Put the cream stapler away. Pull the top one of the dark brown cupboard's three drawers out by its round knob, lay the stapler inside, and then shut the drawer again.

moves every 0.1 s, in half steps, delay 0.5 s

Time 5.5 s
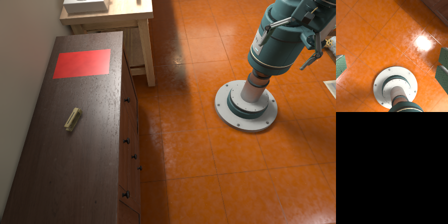C558 R608643402474596486430492571164e670483536

hold
R500506500
R500518500e500518500
R500532500e501536504
R500544500e500542500
R500550500e497540492
R500546500e499540496
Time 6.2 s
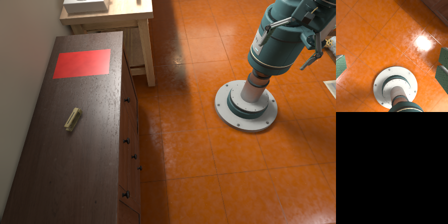C558 R608644402474596486430492571164e670483535

R500540500e500540500
R500540500e500540500
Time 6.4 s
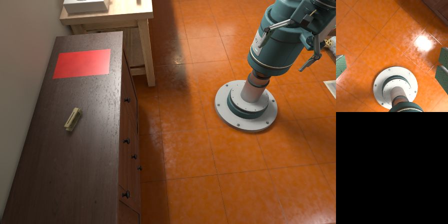C558 R608648403474596486430492571164e670487535

R500538500e501540502
R500534500e501540504
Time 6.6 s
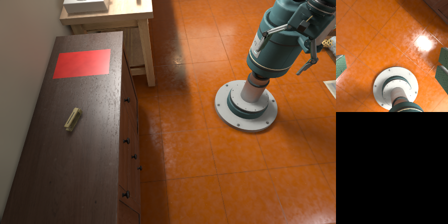C558 R608655403474596486430492571164e670491534

R500526500e505542513
hold
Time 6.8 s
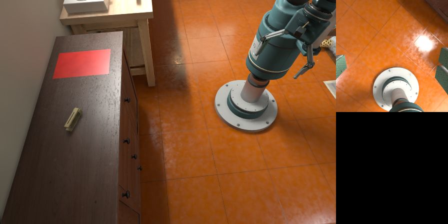C558 R608658403474596486430492571164e670496534

hold
hold
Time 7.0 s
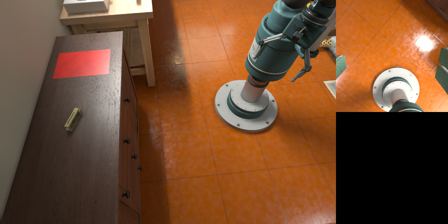C558 R608663403474596486430492571164e670500534

hold
hold
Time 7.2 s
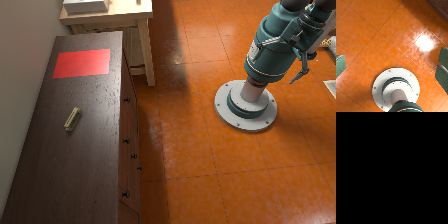C558 R608666403474596486430492571164e670505535

R482506496499514496460
R463512490497530491460
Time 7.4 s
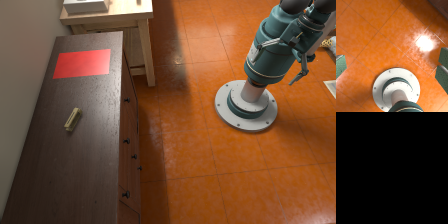C558 R608665403474596486430492571164e670506536

R450518483497544486460
R444518483497552486500
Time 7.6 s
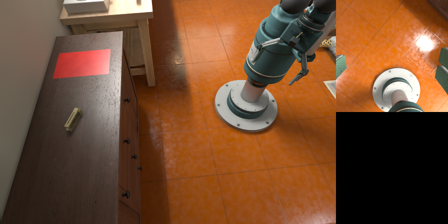C558 R608666403474596486430492571164e670506536

R436518480497554486460
R436518480495554487460
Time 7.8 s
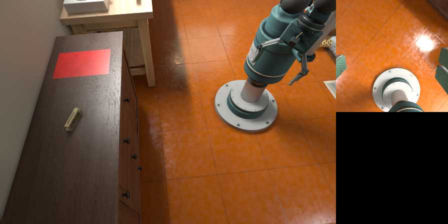C558 R605667402475596487436494576164e670505534

R436520480495554487460
R436520480494554487460
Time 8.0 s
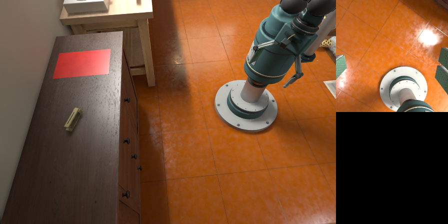C558 R600669400480597490451499587148e668504526

R434520480494556487460
R435520482492556488461
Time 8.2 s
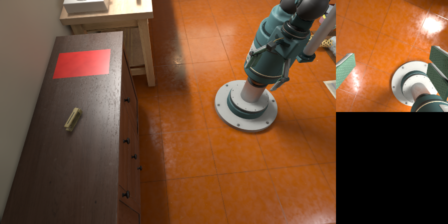C558 R594670398483598491465502594124e664504518

R434520480490554491500
R434518480490554491500
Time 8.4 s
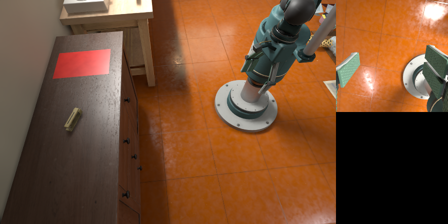C558 R587672396487599492486506599121e660504509

R433518478489554491500
R435520478489556491500
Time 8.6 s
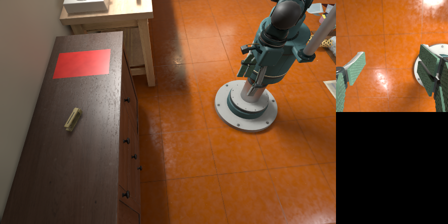C558 R578675393493599492514509599084e655505502

R436520480487556494500
R434520480487554494500
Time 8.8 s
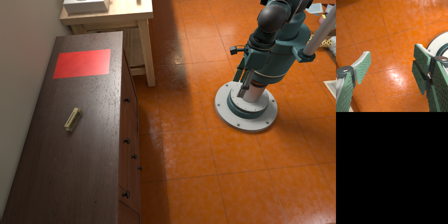C558 R571678391495599489535512593083e650506497

R433518478485554494500
R432520479486556496500
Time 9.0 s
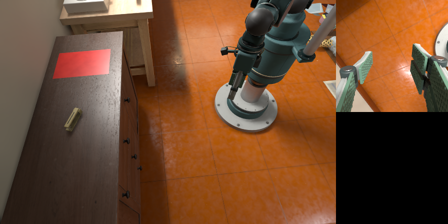C558 R563680388497599486555514582065e644507492

R434518480485556499500
R434520480485554499500
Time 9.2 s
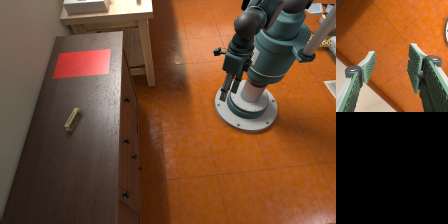C558 R556682386497598482572515568065e639508489

R436518480485554499500
R433520478484556501500
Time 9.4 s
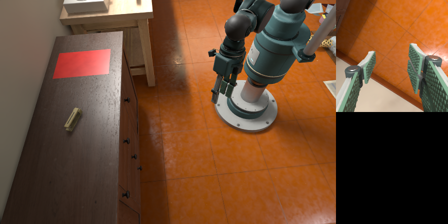C558 R550684384496598478582515555065e635510485

R434518480484556503500
R434518480484556503500
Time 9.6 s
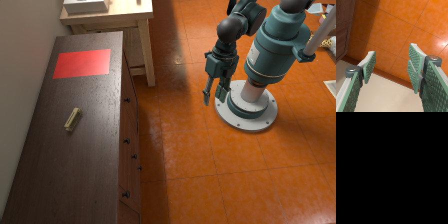C558 R542686382493596474593516534065e630511483

R434518480482556504500
R433520478483556506500
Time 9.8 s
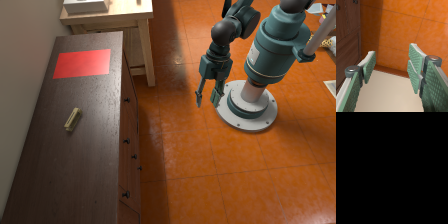C558 R535688379489595471598515513065e626513480

R436518480486556507500
R436518480486554507500
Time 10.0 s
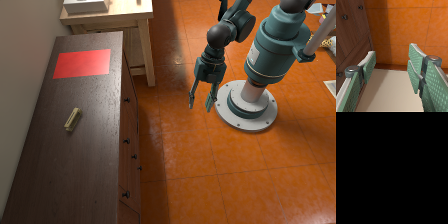C558 R525691377481593468598515485065e623515477

R436518480484554510500
R434518480484556510500
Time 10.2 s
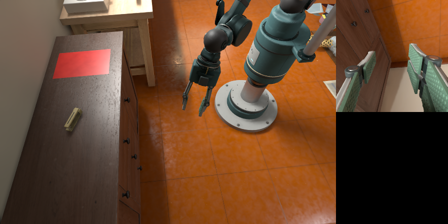C558 R520693375475591467594514468065e619517474

R436516480486556509500
R437518482487556511500
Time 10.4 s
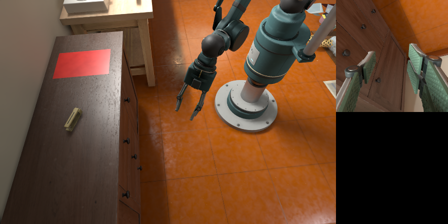C558 R511696372465588469581512443065e616519471

R440518480487554513500
R443516482489550512500
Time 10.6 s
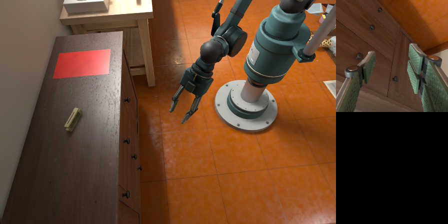C558 R505697370458586470571510430065e612522466

R452512485492540509500
R466508488494530508500
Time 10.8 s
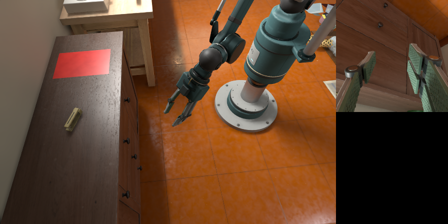C558 R497699368451583475554507416065e609525461

R483504493496516506500
hold
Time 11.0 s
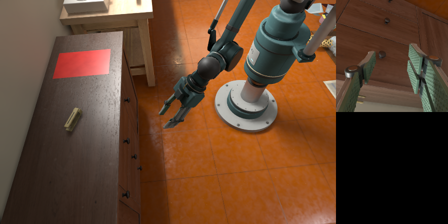C558 R490702366443580482535504406065e606529455

R501498502501500502500
hold
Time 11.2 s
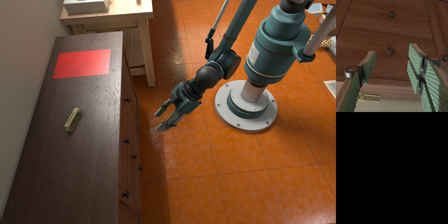C558 R484703364438578490516500401065e603533450

R497502499
R482520496
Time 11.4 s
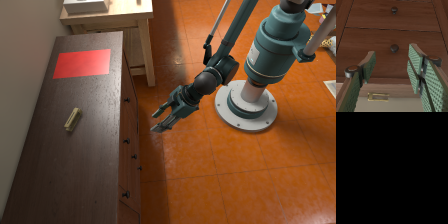C558 R482704363437577492512499401065e602535448

R463540491
R447554488502500499500
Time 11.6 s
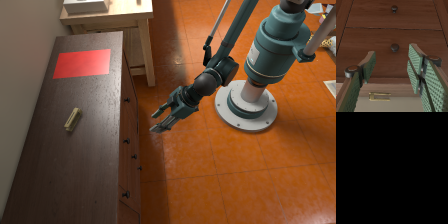C558 R482704364436577492511499401065e602535448

R440558487
R438564485500502500500
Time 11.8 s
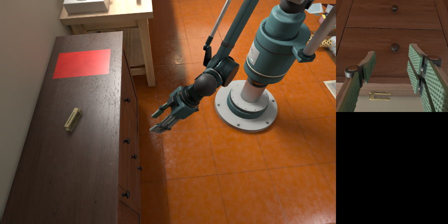C558 R482704364436577492511499401065e602535447

R439564487
R436564486
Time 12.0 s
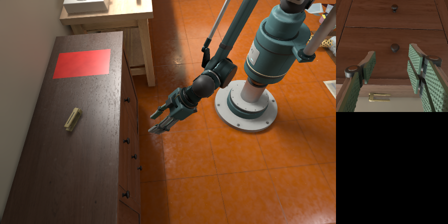C558 R477710362436577493511500401065e598539445

R438560485
R443552488
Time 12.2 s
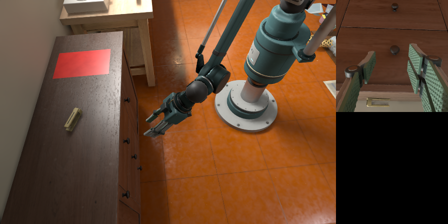C558 R471715361436577493511500401065e592545441

R451540493
R463526496
